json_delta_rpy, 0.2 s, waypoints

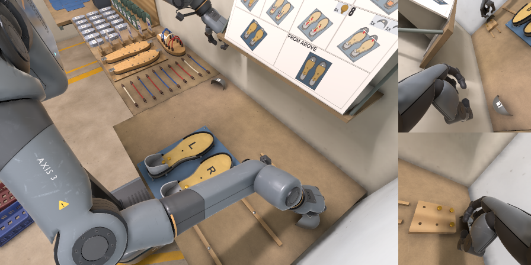R 509 -529 906, 0 1 -100, 89 -45 0, 8, tips 17 29 107, 25 64 109, 6 44 75, -13 40 66. L 654 78 1056, 21 5 -98, -37 93 -3, 12, tips 17 -26 107, 26 -66 109, 6 -44 75, -13 -40 66. Base. Camera 199 -577 1529, 27 54 -79, 86 -51 -6

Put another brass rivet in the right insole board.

{"right": {"position": {"x": 4.8, "y": -4.5, "z": -3.2}, "rotation": {"roll": -0.3, "pitch": -0.1, "yaw": -0.1}, "thumb": {"thumb_x": -0.1, "thumb_y": 0.0, "thumb_z": 0.0}, "index": {"index_x": -0.3, "index_y": 0.1, "index_z": 0.0}, "middle": {"middle_x": 0.0, "middle_y": 0.1, "middle_z": -0.3}, "ring": {"ring_x": -0.1, "ring_y": 0.0, "ring_z": 0.1}}, "left": {"position": {"x": -0.7, "y": 0.1, "z": 0.3}, "thumb": {"thumb_x": -0.1, "thumb_y": -0.2, "thumb_z": 0.0}, "index": {"index_x": 0.2, "index_y": -0.3, "index_z": -0.1}, "middle": {"middle_x": 0.0, "middle_y": 0.0, "middle_z": 0.1}, "ring": {"ring_x": -0.1, "ring_y": 0.0, "ring_z": 0.1}}, "base": {"forward": 0.1, "left": 0.0, "turn_left": 0.0}}
